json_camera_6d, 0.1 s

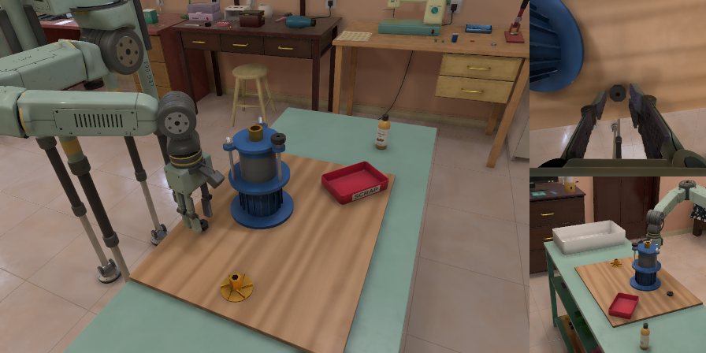R -144 87 792, 6 81 58, -57 51 -65, 37. Base. Camera 572, -6 -81 -58
{"arm": {"position": [-0.144, 0.087, 0.792], "rotation": [0.822, 0.289, -0.491, -0.566, 0.508, -0.649], "gripper": 0.037}, "base": [0.000, 0.000, 0.000]}

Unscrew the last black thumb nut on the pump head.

{"arm": {"position": [-0.147, 0.048, 0.764], "rotation": [0.750, 0.346, -0.564, -0.659, 0.471, -0.587], "gripper": 0.037}, "base": [0.000, 0.000, 0.000]}
